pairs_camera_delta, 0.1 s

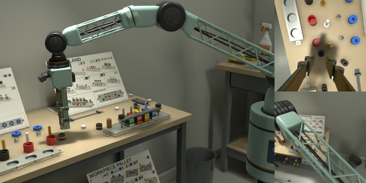R -311 127 1495, 4 96 29, -38 -25 89, 45. Base. Camera 621, -2 -96 -28

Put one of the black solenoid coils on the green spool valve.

position x=-10 y=+11 z=+1 rotation rx=-0.6 ry=-3.2 rz=+0.1
